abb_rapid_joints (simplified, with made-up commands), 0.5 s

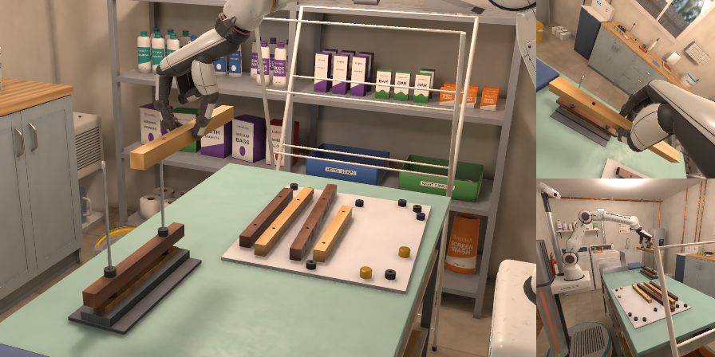R joints 4 21 80 -10 49 -17, 768 -17 325, 0 0 -100, 100 -1 0, 20, tips 21 47 176, 33 88 178, 8 89 177, -14 61 80, -31 59 72. Torso joints 575. Base. Camera 221 1047 664, 32 -88 -34, -94 -35 2
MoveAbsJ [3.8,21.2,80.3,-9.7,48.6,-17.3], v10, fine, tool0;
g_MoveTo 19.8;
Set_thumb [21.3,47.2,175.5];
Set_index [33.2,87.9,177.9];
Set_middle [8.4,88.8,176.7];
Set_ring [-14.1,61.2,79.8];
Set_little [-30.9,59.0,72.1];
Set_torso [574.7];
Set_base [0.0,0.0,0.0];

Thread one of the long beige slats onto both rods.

MoveAbsJ [-2.5,36.3,51.5,-19.6,64.1,-13.1], v300, fine, tool0;
g_MoveTo 4.8;
Set_thumb [24.7,76.9,164.6];
Set_index [30.6,70.0,171.9];
Set_middle [7.9,75.9,171.6];
Set_ring [-14.5,60.8,79.9];
Set_little [-30.3,58.6,72.6];
Set_base [0.0,0.1,0.0];
